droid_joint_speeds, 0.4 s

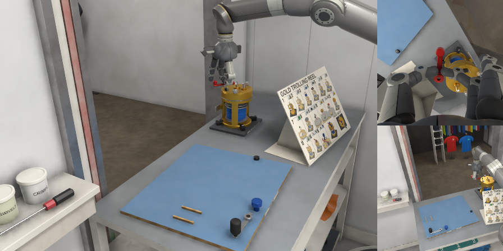R joints -17 60 -35 48 2 94 4, 794 42 1048, 0 0 -100, 75 -66 0, 5, tips 0 -16 158, 30 99 175, 0 11 160, -30 106 171. Torso joints 818. Base. Camera 98 1320 1522, 52 -75 -41, -83 -56 -4

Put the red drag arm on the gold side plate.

[0.51, 0.28, 0.09, -0.67, -0.20, 0.41, -0.56, 1.00, 0.000, 0.000, 0.000, 0.000, 0.000, 0.000, 0.000, 0.000, 0.000, 0.000, 0.000, 0.000, 0.000, 0.000, 0.000, 0.000]
